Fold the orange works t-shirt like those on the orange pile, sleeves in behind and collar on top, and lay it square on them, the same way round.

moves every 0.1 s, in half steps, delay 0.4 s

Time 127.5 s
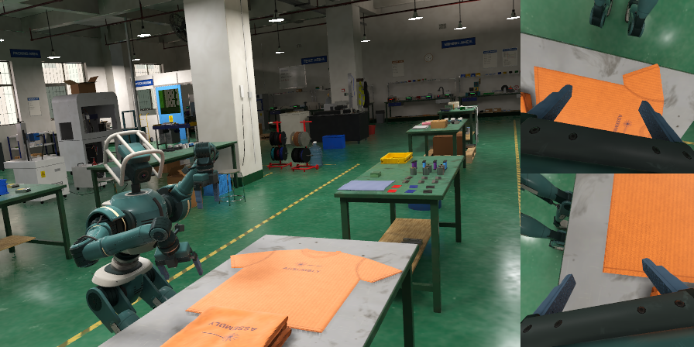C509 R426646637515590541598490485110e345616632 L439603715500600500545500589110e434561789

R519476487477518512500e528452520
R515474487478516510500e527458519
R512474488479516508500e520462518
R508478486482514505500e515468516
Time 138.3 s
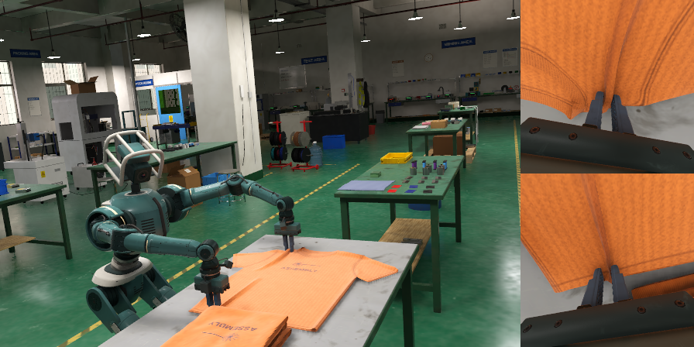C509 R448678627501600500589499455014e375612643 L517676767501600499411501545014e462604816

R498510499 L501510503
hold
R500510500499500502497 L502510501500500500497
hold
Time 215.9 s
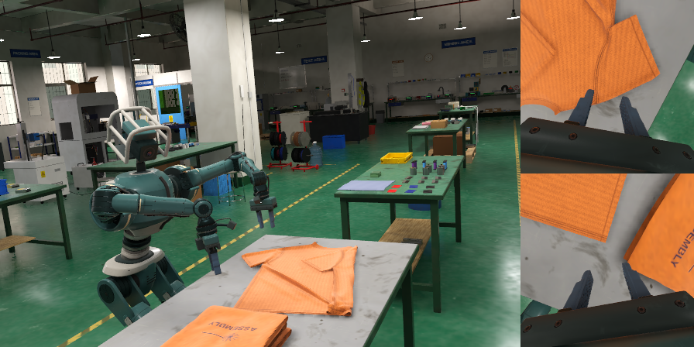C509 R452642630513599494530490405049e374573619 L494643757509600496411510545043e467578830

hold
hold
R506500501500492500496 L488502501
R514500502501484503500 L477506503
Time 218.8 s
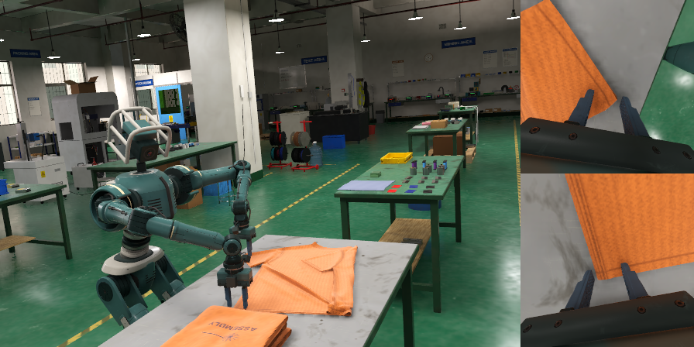C509 R467676632500600500597500478045e397593628 L467674760500600500412500548043e469589829

R500504500 L500504500
R500506500 L500506500
R499508502 L500506500
R500506500 L500506500
R500508500 L500506500
R500508500 L500506500
R500508500 L500506500
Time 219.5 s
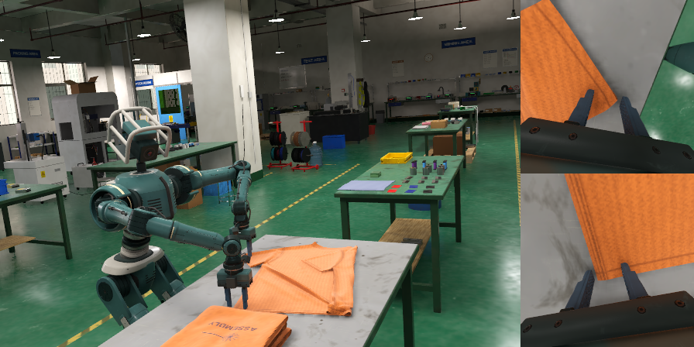C509 R467677632500600500597500477045e397594628 L467675760500600500412500548043e469589829

L500506500
L500508500
L500506500
hold
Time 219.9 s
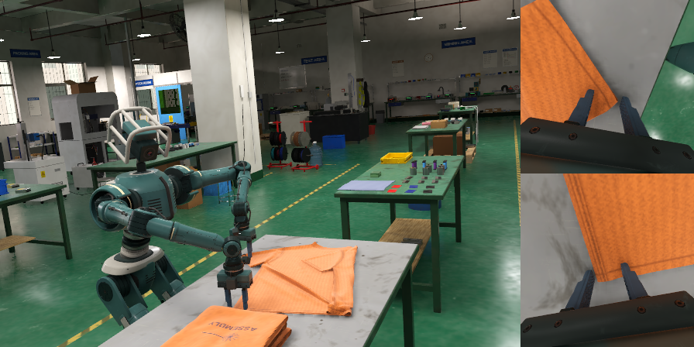C509 R467677632500600500597500477045e397594628 L467676760500600500412500548043e469590828

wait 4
R500508500500498500500
L500506500500502500500
R500508500499500497500 L500506500499502497500
R500508500500500496500 L500506500497500497500
R500508500499500497497 L500504500499500497497
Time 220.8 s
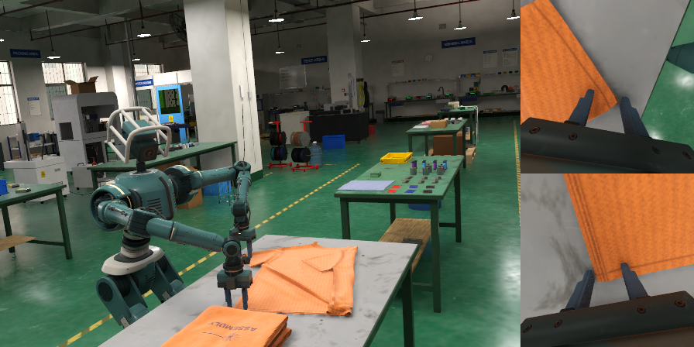C509 R467677632501600500597499477045e397594628 L467676760501600500412501548043e469590828

L501506498
R502508501500500500495 L503506499500500500494
L503506499
R500508500502500501496 L500506500500500500495
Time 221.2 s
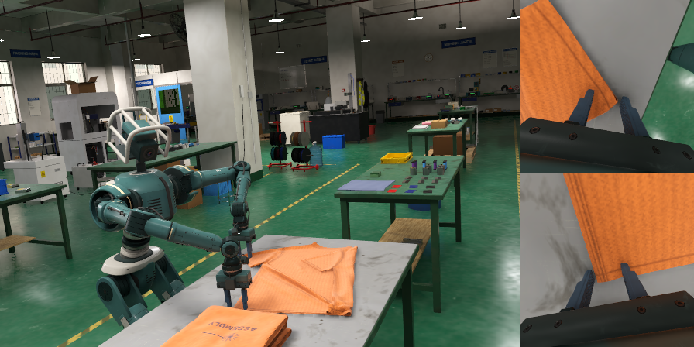C509 R467678632504600499597496478045e396594627 L467676760503600498412504548043e468590829

R503508499 L503506499
R501508498500500500497 L500506500500500500497
R503510499 L503506499
R500508500500500500496 L503506499500500500496
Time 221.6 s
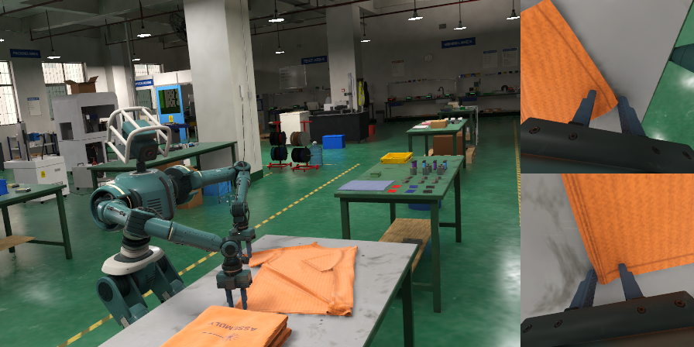C509 R468678632505600499597495478034e395594627 L468676760504600498413505548033e468590829

R503508499
R500508500500500500496 L503506499500500500496
R501510498
R500510500501500503496 L502506501500500500497
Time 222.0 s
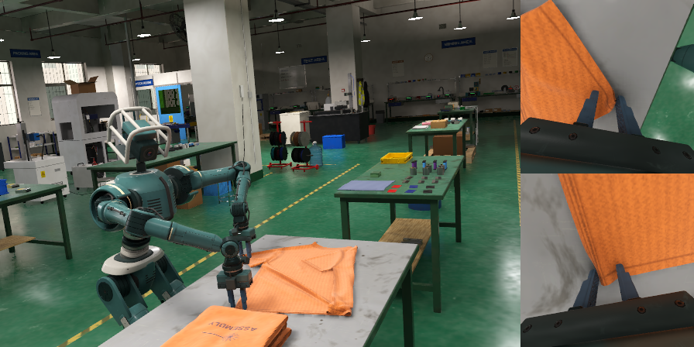C509 R468678632506600499597494478027e395594627 L468676759505600498413506548026e468590829

R501508498501500503500 L503506499
R500508500500500500496 L503506499500500500496
R500510500
R501510498500500500493 L503508499500500500493
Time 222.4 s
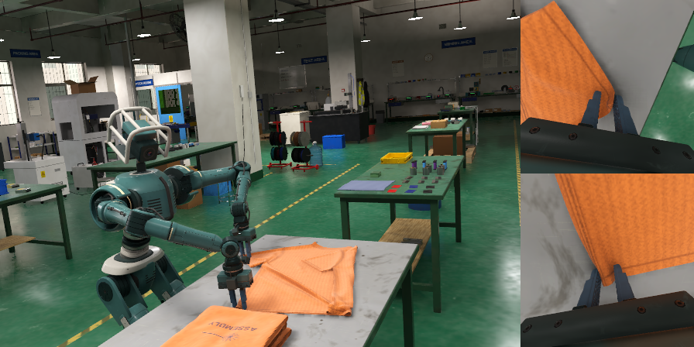C509 R469678632507600498597493478019e396594627 L469676759506600497413506548019e469590829

R507510499501500503493 L508506497500500500493
R505510498501500503500 L505508498
L505508498501500503495
R503508499 L503506499
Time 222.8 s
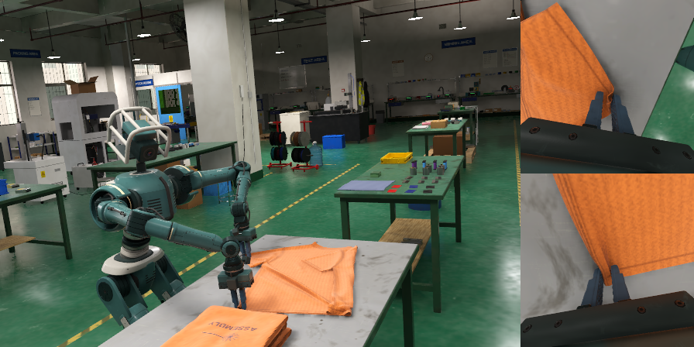C509 R470678632508600498597492478011e396594628 L469676759507600496413508548011e469590829

hold
hold
R503508499500500500495
hold
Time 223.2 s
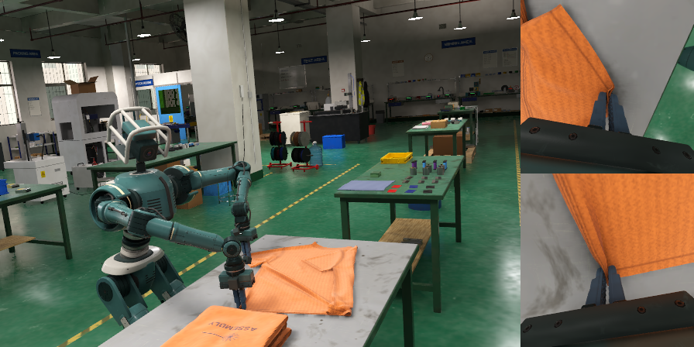C509 R470678631507600499597493478006e397595628 L470676758506600497413507548003e469590829

hold
hold
hold
hold
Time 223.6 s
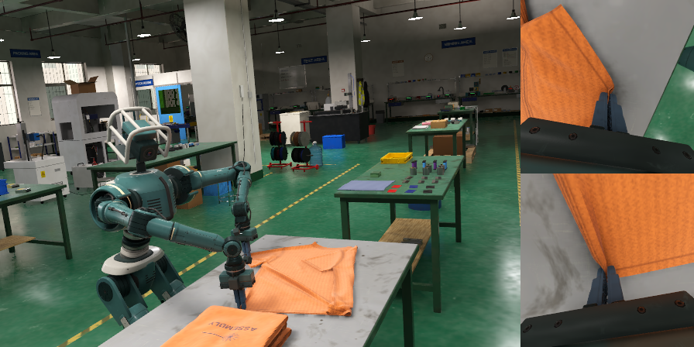C509 R471678631507600499597493478003e397595628 L470676758506600497413507548003e469590828

R497504503501500503500 L501502503502500501500
R493500506 L500498504
R487492509502502505500 L498490508503502503500
R481486513501504507500 L497484512504504506500
R476484518502504510500 L496482514505504509500
R474486519502504510500 L497486516505504509500
R473490521502506510500 L496490518503504508500
